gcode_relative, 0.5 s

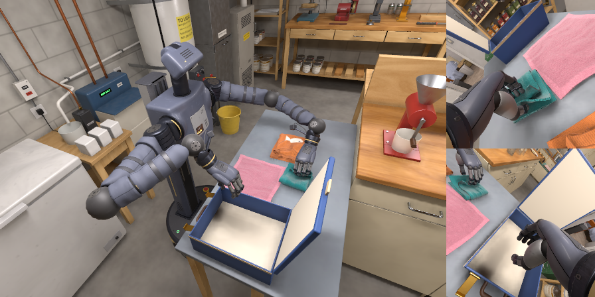R 390 -269 203, 0 0 -100, 99 11 0, 35, tips 15 22 124, 21 72 125, 4 73 125, -13 73 122, -28 75 110. L 587 65 45, -1 -10 -99, 14 98 -11, 26, tips 15 -26 124, 21 -67 125, 4 -67 125, -13 -67 122, -28 -69 109. Base. Camera 659 -750 854, -38 66 -64, 90 43 -9

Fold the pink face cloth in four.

T1 G91 G1 X0.0 Y0.0 Z0.0 A0.0 B0.0 C0.0 S35.5
T2 G91 G1 X1.9 Y9.8 Z-0.1 A10.2 B-1.4 C-0.1 S33.1
T2 M100 (thumb) -0.3 2.9 0.2
T2 M100 (index) 0.1 -3.7 0.0
T2 M100 (middle) 0.1 -4.4 0.1
T2 M100 (ring) 0.0 -3.7 0.3
T2 M100 (little) -0.1 -5.0 0.0
